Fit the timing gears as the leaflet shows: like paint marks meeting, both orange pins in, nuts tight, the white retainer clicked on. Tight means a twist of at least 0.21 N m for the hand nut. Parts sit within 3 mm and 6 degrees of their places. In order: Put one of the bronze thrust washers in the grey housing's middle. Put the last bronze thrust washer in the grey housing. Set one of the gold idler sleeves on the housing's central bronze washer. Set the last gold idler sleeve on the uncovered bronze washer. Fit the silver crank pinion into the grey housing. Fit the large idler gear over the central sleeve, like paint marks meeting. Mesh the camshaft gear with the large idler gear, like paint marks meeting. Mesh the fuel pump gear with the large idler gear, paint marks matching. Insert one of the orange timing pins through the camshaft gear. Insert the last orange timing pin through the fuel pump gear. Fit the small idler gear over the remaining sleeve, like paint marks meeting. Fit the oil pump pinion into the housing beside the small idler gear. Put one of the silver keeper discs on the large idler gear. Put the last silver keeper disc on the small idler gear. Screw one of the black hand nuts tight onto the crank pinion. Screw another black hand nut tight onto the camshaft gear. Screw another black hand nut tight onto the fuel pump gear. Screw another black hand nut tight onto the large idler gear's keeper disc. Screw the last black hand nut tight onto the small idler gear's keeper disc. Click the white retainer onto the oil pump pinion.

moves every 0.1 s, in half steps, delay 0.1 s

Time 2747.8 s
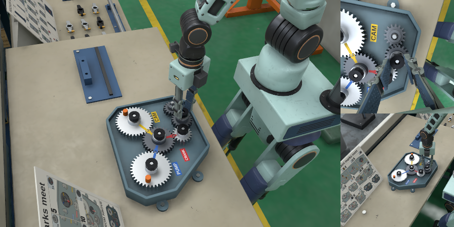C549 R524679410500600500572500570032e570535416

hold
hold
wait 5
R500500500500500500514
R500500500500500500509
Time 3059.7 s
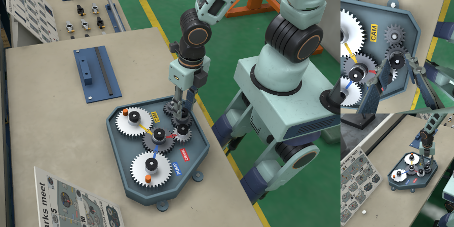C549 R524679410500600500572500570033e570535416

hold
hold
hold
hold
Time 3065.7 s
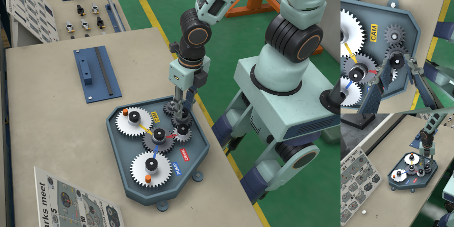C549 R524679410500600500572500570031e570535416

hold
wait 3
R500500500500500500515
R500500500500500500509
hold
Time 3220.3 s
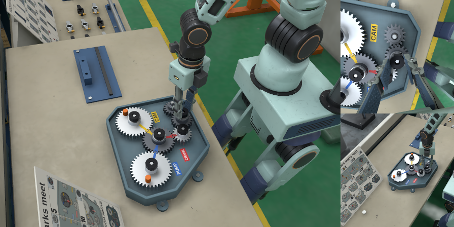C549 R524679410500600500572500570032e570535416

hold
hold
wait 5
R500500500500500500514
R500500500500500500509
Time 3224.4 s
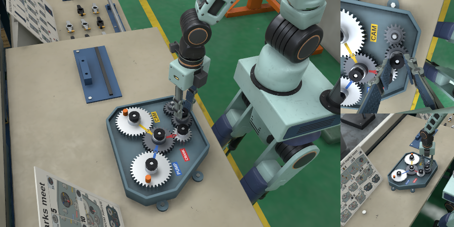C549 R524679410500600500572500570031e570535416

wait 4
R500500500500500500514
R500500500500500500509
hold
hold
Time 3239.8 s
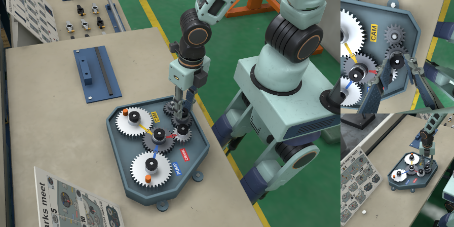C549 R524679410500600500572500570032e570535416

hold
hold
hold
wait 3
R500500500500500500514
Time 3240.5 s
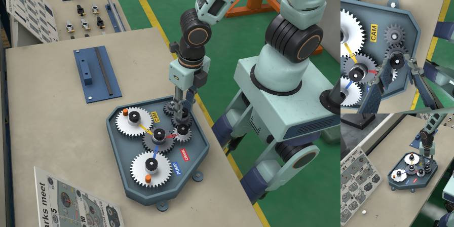C549 R524679410500600500572500570031e570535416

R500500500500500500509
hold
hold
hold
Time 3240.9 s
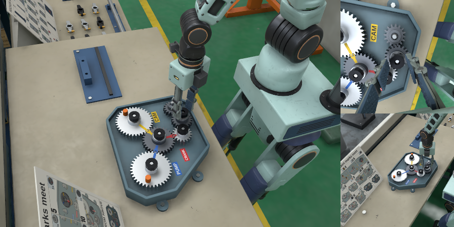C549 R524679410500600500572500570040e570535416

hold
hold
hold
R500500500500500500478
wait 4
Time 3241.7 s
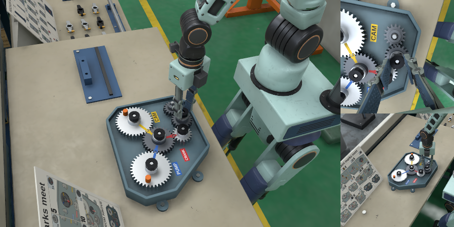C549 R524679410500600500572500570032e570535416

hold
hold
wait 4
R500500500500500500515
R500500500500500500509
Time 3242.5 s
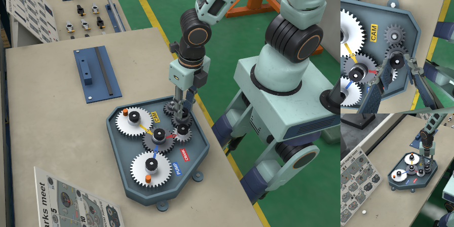C549 R524679410500600500572500570031e570535416

hold
hold
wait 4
R500500500500500500478
hold
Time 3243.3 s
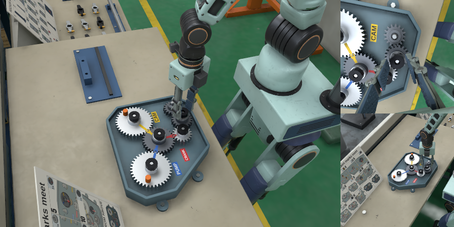C549 R524679410500600500572500570040e570535416

hold
hold
hold
hold
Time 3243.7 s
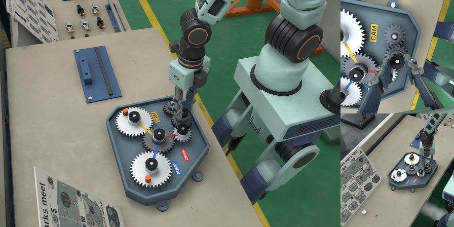C549 R524679410500600500572500570032e570535416

hold
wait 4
R500500500500500500515
R500500500500500500509
hold
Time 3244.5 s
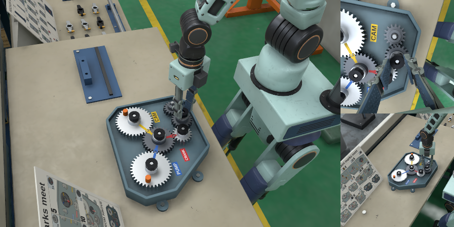C549 R524679410500600500572500570036e570535416

hold
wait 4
R500500500500500500478
hold
hold
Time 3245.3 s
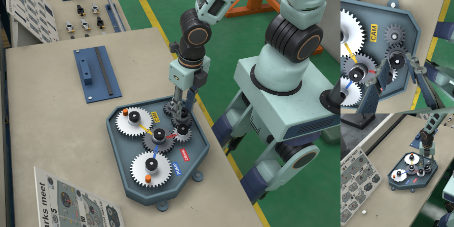C549 R524679410500600500572500570036e570535416

hold
hold
hold
hold
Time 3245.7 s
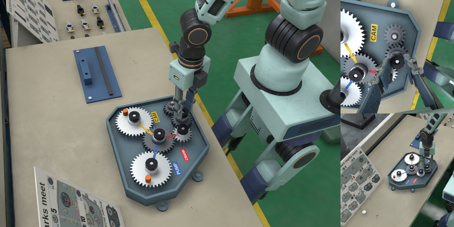C549 R524679410500600500572500570031e570535416

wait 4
R500500500500500500515
R500500500500500500509
hold
hold
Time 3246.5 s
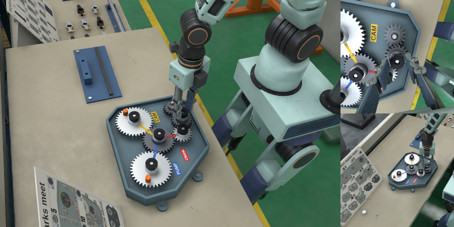C549 R524679410500600500572500570041e570535416

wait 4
R500500500500500500478
hold
hold
hold
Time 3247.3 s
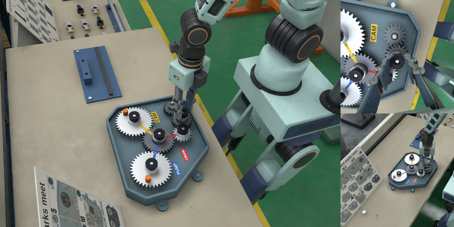C549 R524679410500600500572500570032e570535416

hold
hold
hold
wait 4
R500500500500500500514
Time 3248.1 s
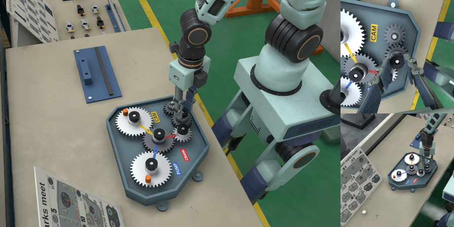C549 R524679410500600500572500570031e570535416

R500500500500500500509
hold
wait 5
R500500500500500500478
hold
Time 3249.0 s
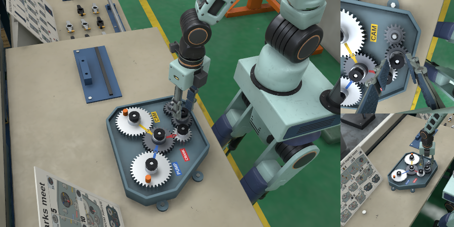C549 R524679410500600500572500570040e570535416

hold
hold
hold
hold
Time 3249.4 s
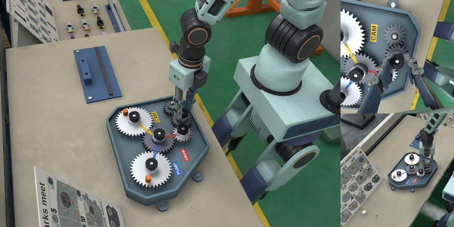C549 R524679410500600500572500570032e570535416

hold
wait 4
R500500500500500500515
R500500500500500500509
hold
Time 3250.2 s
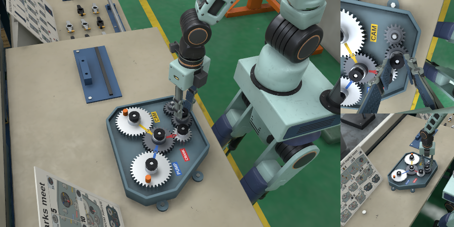C549 R524679410500600500572500570033e570535416

hold
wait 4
R500500500500500500478
hold
hold
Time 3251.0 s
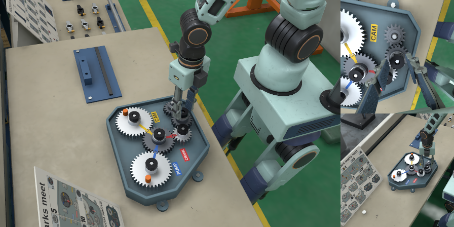C549 R524679410500600500572500570038e570535416

hold
hold
hold
hold
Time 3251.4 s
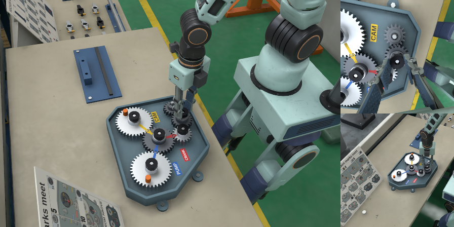C549 R524679410500600500572500570031e570535416

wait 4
R500500500500500500514
R500500500500500500509
hold
hold
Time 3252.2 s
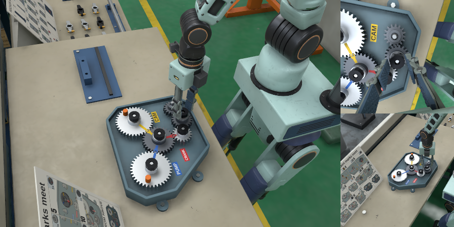C549 R524679410500600500572500570043e570535416

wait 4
R500500500500500500478
hold
hold
hold
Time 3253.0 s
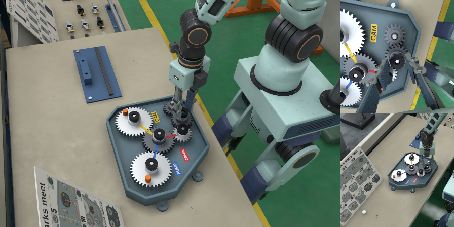C549 R524679410500600500572500570034e570535416

hold
hold
hold
hold
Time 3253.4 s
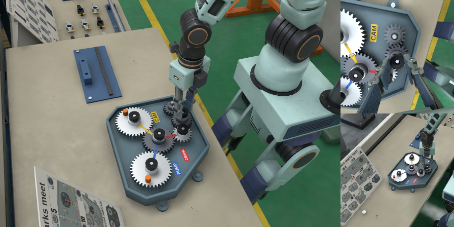C549 R524679410500600500572500570031e570535416

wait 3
R500500500500500500514
R500500500500500500509
hold
hold
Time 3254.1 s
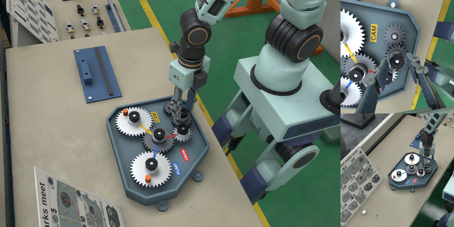C549 R524679410500600500572500570041e570535416

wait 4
R500500500500500500478
hold
hold
hold
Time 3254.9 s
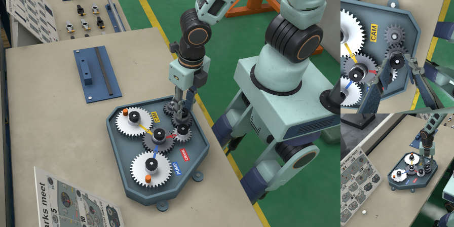C549 R524679410500600500572500570032e570535416

hold
hold
hold
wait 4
R500500500500500500515
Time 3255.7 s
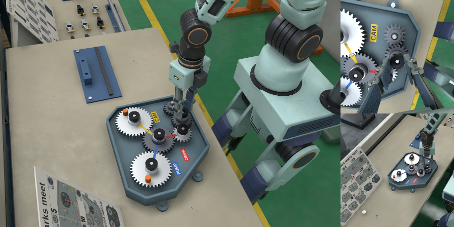C549 R524679410500600500572500570031e570535416

R500500500500500500509
hold
hold
hold
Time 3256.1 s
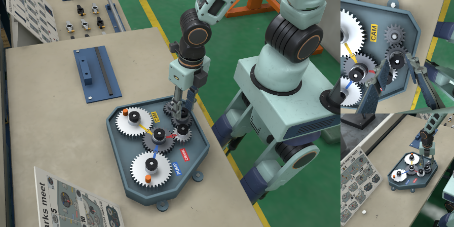C549 R524679410500600500572500570040e570535416

hold
hold
hold
R500500500500500500478
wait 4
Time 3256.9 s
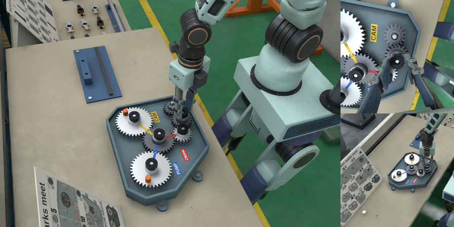C549 R524679410500600500572500570032e570535416

hold
hold
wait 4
R500500500500500500514
R500500500500500500509
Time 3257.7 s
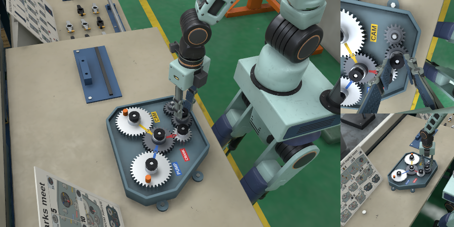C549 R524679410500600500572500570031e570535416

hold
hold
hold
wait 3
R500500500500500500478
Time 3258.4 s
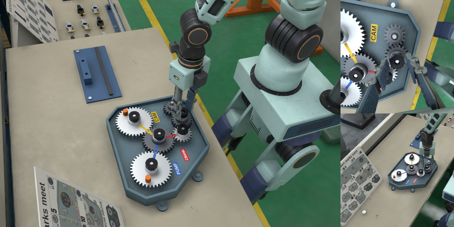C549 R524679410500600500572500570041e570535416

hold
hold
hold
hold
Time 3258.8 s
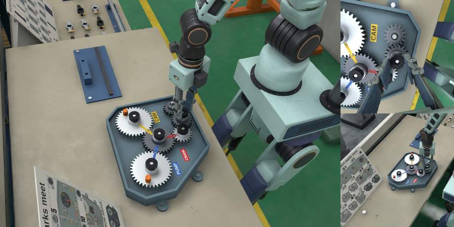C549 R524679410500600500572500570032e570535416

hold
hold
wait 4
R500500500500500500515
R500500500500500500509
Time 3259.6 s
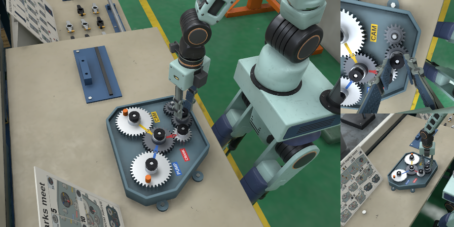C549 R524679410500600500572500570031e570535416

hold
hold
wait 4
R500500500500500500478
hold
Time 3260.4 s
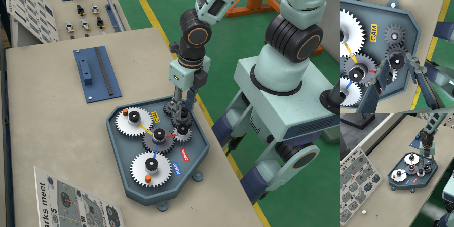C549 R524679410500600500572500570040e570535416

hold
hold
hold
hold
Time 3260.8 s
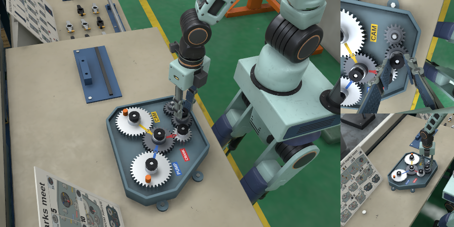C549 R524679410500600500572500570032e570535416

hold
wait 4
R500500500500500500515
R500500500500500500509
hold
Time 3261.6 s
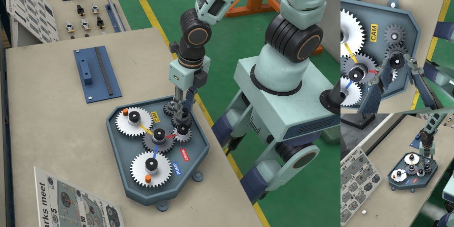C549 R524679410500600500572500570034e570535416

hold
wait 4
R500500500500500500478
hold
hold
